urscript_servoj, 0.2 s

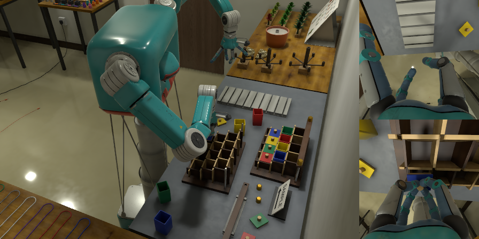R joints 44 17 -73 107 -134 95 54, 279 -19 88, 1 5 -100, -80 -59 -4, 7, tips 0 -7 122, 10 0 122, 0 13 123, -9 0 122. L joints 75 93 -95 129 -94 64 -10, 325 386 229, -1 0 -100, 48 -88 0, 23, tips 0 18 123, 96 0 108, 0 -18 123, -92 0 112. Torso joints 531. Base. Camera 434 -1110 1045, -19 76 -62, 98 21 -5
servoj([0.7652, 0.2954, -1.2660, 1.8735, -2.3469, 1.6503, 0.9354]) # right
rq_move(241) # right
set_thumb([0.000, -0.007, 0.122]) # right
set_index([0.010, 0.000, 0.122]) # right
set_middle([0.000, 0.013, 0.123]) # right
set_ring([-0.009, 0.000, 0.122]) # right
servoj([1.3176, 1.6204, -1.6505, 2.2468, -1.6354, 1.1203, -0.1805]) # left
rq_move(208) # left
set_thumb([0.000, 0.018, 0.123]) # left
set_index([0.096, 0.000, 0.108]) # left
set_middle([0.000, -0.018, 0.123]) # left
set_ring([-0.092, 0.000, 0.112]) # left
set_torso([0.531])
set_base([0.000, 0.000, 0.0000])

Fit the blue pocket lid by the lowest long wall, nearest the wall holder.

servoj([0.7659, 0.2899, -1.2643, 1.8510, -2.3480, 1.6400, 0.9306]) # right
rq_move(255) # right
set_thumb([0.000, 0.019, 0.102]) # right
set_index([-0.028, 0.003, 0.085]) # right
set_middle([0.000, -0.028, 0.082]) # right
set_ring([0.027, 0.003, 0.087]) # right
rq_move(209) # left
set_ring([-0.096, 0.000, 0.109]) # left
set_base([0.000, 0.000, -0.0006])
